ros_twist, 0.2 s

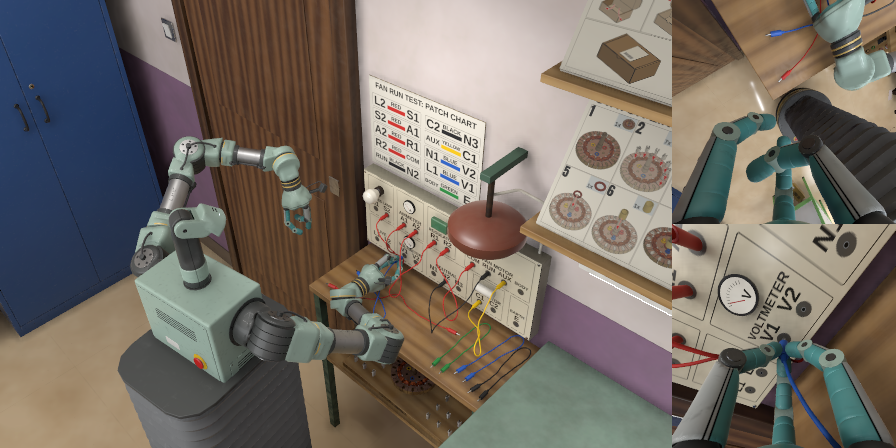R 677 -134 90, 99 -16 -1, -1 0 -100, 6, tips 0 -11 146, 9 5 146, -10 6 146. L 522 103 228, -3 -26 -97, -12 -96 26, 29, tips 0 -29 103, 17 -10 147, -17 -10 147. Base. Camera -632 -1048 1551, 58 52 -63, 62 -78 -7

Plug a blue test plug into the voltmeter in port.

right_twist: {linear: {x: 0.037, y: -0.005, z: 0.005}, angular: {x: 0.00, y: 0.00, z: 0.00}}
right_gripper: {position: 0.005}
right_thumb: {thumb_x: 0.000, thumb_y: 0.005, thumb_z: -0.002}
right_index: {index_x: -0.005, index_y: -0.005, index_z: -0.006}
right_middle: {middle_x: 0.007, middle_y: -0.003, middle_z: -0.008}
left_twist: {linear: {x: -0.002, y: 0.000, z: 0.001}, angular: {x: 0.00, y: 0.00, z: 0.00}}
left_gripper: {position: 0.029}
left_thumb: {thumb_x: 0.000, thumb_y: 0.000, thumb_z: 0.000}
left_index: {index_x: 0.000, index_y: 0.000, index_z: 0.000}
left_middle: {middle_x: 0.000, middle_y: 0.000, middle_z: 0.000}
cmd_vel: {linear: {x: 0.000, y: 0.000}, angular: {z: 0.00}}
